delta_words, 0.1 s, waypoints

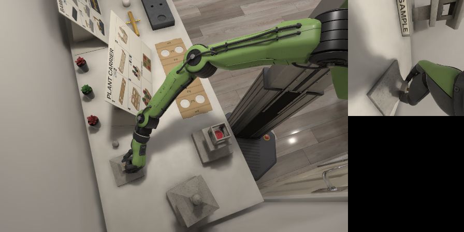R -167 881 138, -72 63 -30, 38 0 -92, 15, tips 16 26 124, 16 67 125, 6 44 64, -10 42 57. Base. Camera 931, 3 93 38, 100 -3 0

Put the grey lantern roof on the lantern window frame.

R left 2 up 10 near 1 ccw 1 close 13t501521494i502481494m500501498r500500500 B500500500
